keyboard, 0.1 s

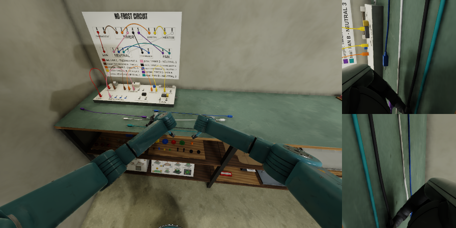R 275 512 440, 70 71 -6, 9 0 100, 1, tips 16 35 123, 16 59 124, 6 44 71. L -133 512 479, -71 70 7, -10 0 -100, 5, tips 15 -32 123, 16 -60 124, 6 -44 72. Base. Camera 525, 0 66 75, 100 0 0

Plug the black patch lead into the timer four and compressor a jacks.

R> z2 thumb -1 -11 3 index -2 11 3 middle 0 0 4 L> z5 thumb 0 1 0
